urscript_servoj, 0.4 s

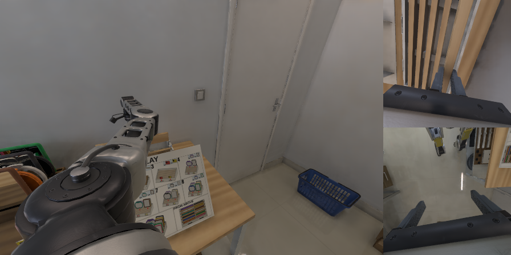R joints 127 37 -90 112 -54 98 -102, 324 -110 404, 0 0 -100, 0 100 0, 110. L joints 84 58 86 35 99 93 77, 192 775 197, -2 0 -100, 18 98 0, 18. Torso joints 476. Base. Head 55 25. Camera 93 76 562, 52 74 -42, 82 -57 0
servoj([2.2159, 0.6420, -1.5773, 1.9630, -0.9438, 1.7130, -1.7753]) # right
rq_move(0) # right
servoj([1.4624, 1.0153, 1.4996, 0.6083, 1.7213, 1.6145, 1.3401]) # left
rq_move(214) # left
set_torso([0.476])
set_base([0.000, 0.000, 0.0000])
set_head([0.9611, 0.4361])

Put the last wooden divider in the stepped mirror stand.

servoj([2.2158, 0.6440, -1.5771, 1.9644, -0.9439, 1.7128, -1.7756]) # right
servoj([1.3944, 1.0176, 1.5752, 0.5955, 1.7269, 1.5730, 1.3455]) # left
rq_move(255) # left
